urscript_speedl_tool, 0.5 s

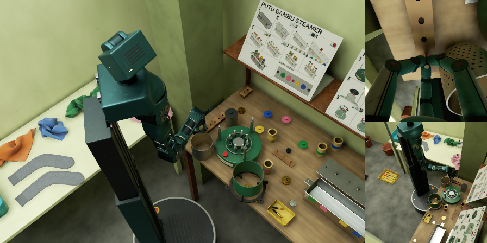R -84 1587 1148, 0 100 0, 8 0 -100, 5, tips 0 -9 152, 10 6 151, -9 5 151. Base. Camera 1648, -8 79 61, 99 11 0

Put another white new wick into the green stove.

speedl(in_tool([0.059, 0.047, -0.178, 0.01, 0.00, -0.22]), a=5)
rq_move(255)
set_thumb([0.000, 0.009, -0.007])
set_index([-0.011, -0.007, -0.009])
set_middle([0.011, -0.007, -0.009])
set_base([0.000, 0.000, 0.000])
